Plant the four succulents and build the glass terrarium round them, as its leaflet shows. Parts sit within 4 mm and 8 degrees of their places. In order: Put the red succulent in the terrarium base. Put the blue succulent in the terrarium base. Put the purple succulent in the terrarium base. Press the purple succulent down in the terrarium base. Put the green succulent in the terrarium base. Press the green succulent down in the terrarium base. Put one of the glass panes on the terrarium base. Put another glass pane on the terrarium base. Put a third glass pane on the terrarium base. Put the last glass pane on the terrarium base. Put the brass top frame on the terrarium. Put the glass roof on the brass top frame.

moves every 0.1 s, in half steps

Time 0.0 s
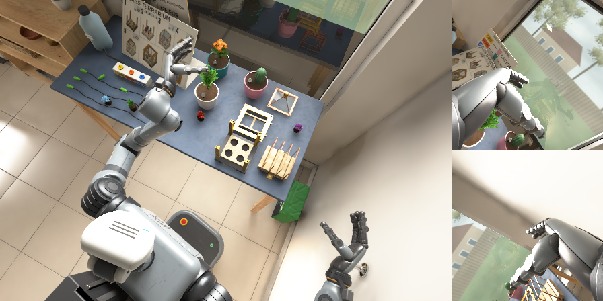C570 R586675264475495597596509525096t517487622i529606624m506607625r482607621e526716149 L476657389587504549549500413096t517513622i529394624m506393625r482393621e404733338

hold
R500496500 L500496500
R500488500e500488500 L500488500e500488500
R500478500e498478500 L500478500e498476498
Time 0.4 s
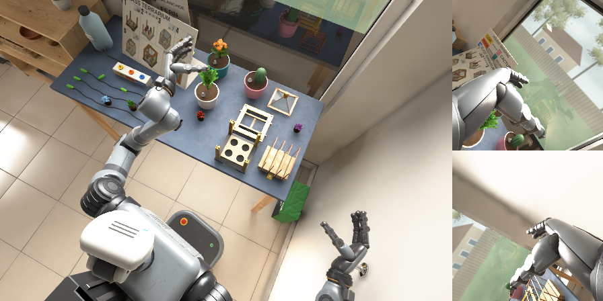C570 R586673264475495597596510525096t517487622i529606624m506607625r482607621e526715149 L476655389587504549549500413096t517513622i529394624m506393625r482393621e404732338

R500468500e498466500 L498466498e498466498
R498458500e500458500 L498458498e502460500
R500448500e504452500 L500448500e504452506
R500446500e504452500 L500448502e507450508
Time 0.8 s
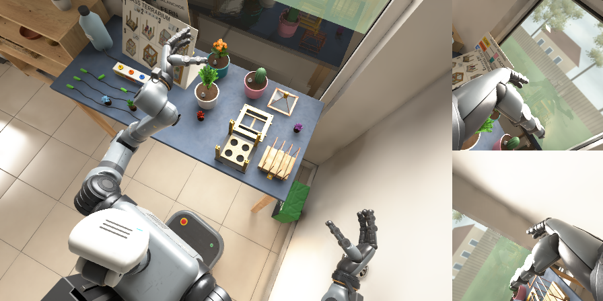C570 R586663264475495597596509525096t517487622i529606624m506607625r482607621e526706149 L476645389587504549549500413096t517513622i529394624m506393625r482393621e404723338

R500452500e502456500 L500454500e502456504
R500462500e498460500 L500462500e500462498
R500458500e500458500 L500458500e500458500
R500458498e500458500 L500458500e500458500
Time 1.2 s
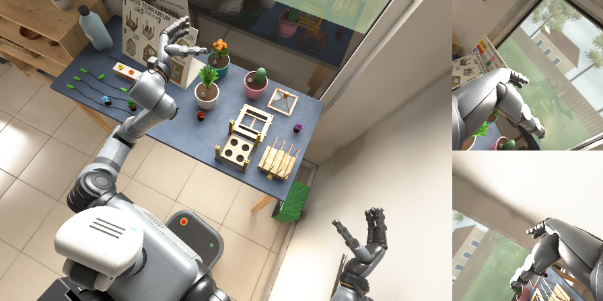C570 R586654264475495597596509525096t517487622i529606624m506607625r482607621e527697149 L476636389587504549549500413096t517513622i529394624m506393625r482393621e405714339

R500458500e500460500 L500458500e500458500
R500458500e500458500 L500458500e500458500
R498460500e498460500 L500460500e498460498
R498460500e498460500 L500460500e498460498
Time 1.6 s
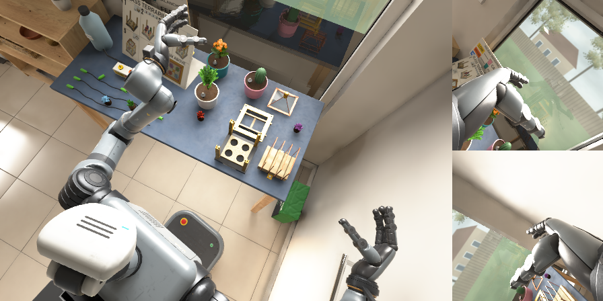C570 R586645264475496597596510525096t517487622i529606624m506607625r482607621e526688149 L476627389587505549549500413096t517513622i529394624m506393625r482393621e404705339

R500456500e500456500 L500456498e500458500
R500456500e500456500 L500458500e500458500
R500458500e500458500 L500458500e500460500
R500460500e500460500 L500460500e500460500
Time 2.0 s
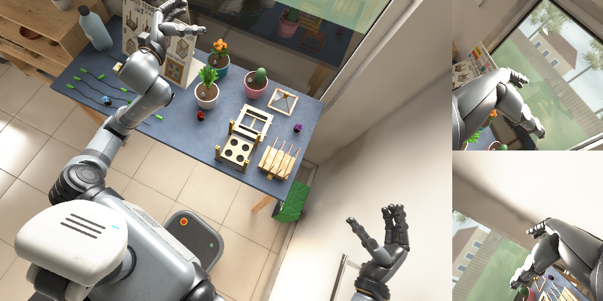C570 R586636264475495597596509525096t517487622i529606624m506607625r482607621e526678149 L476617389587504549549500413096t517513622i529394624m506393625r482393621e405695339

R500460500e500460500 L498460500e500460500
R500460500e500460500 L498460500e498460500
R500462500e498462500 L500462500e498462498
R500472500e494468500 L500470500e493466492
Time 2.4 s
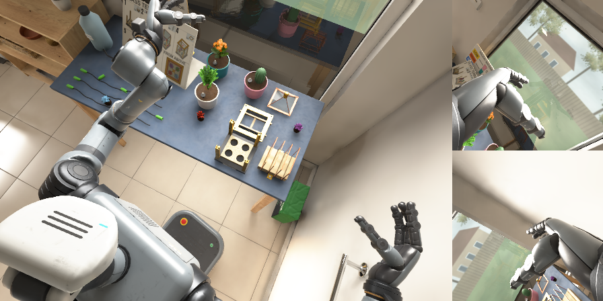C570 R586628264475496597596509525096t517487622i529606624m506607625r482607621e526670149 L476609389587504549549500413096t517513622i529394624m506393625r482393621e404687339

R500482500e494478500 L500482500e493478492
hold
hold
hold
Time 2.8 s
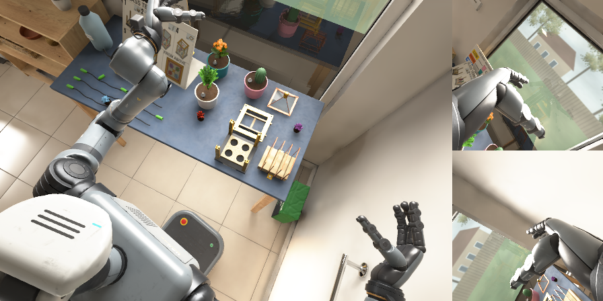C570 R586626264475495597596509525096t517487622i529606624m506607625r482607621e526667149 L476608389587504549549500413096t517513622i529394624m506393625r482393621e403684338

R500498500
hold
R498504502502500502500 L496502498500502504500
R499522514510504505500 L486518497499506516500
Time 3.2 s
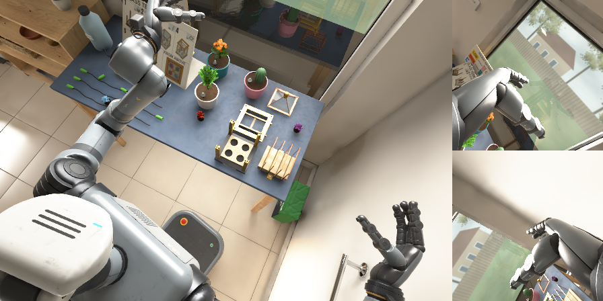C570 R586627265476494597596510525096t517487622i529606624m506607625r482607621e526667149 L476609389588507548548501412096t517513622i529394623m506393625r482393621e403684338

R500542528525508512500 L474540494498512534500
R494562538544518531500 L457568487496524558500
R489572539559526550500 L449590483493538577500
R489562519564526562500e484518503 L447604493493552579500
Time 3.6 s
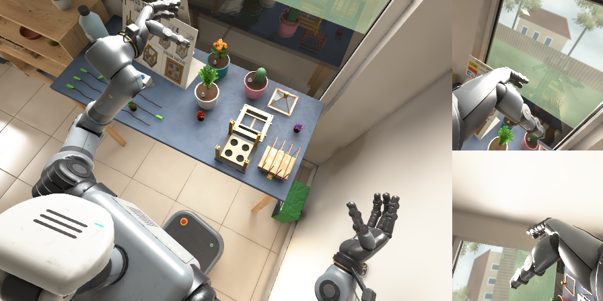C570 R585639272496456590594529518096t517487622i529606623m506607625r482607621e522677152 L467626385583548528524515404096t517513622i529394623m506393625r482393621e388684334

R500552494563524568500 L450610505497562570500
R513554481561522572500 L454614503512568563500
R519558477561518572500 L454612495528572556500
R517566479559514574500 L447610491538570556500
